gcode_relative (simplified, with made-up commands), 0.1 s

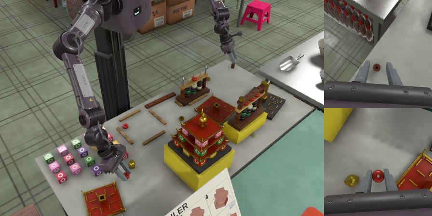R 481 -661 856, 49 8 -87, 17 -99 0, 27. L 577 321 882, 49 8 -87, 17 -99 0, 38. Base. Camera 933 -1152 1812, -37 64 -67, 86 50 0

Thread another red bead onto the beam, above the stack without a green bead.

T1 G91 G1 X1.5 Y8.3 Z20.4 A0.0 B0.0 C0.0 S0.3
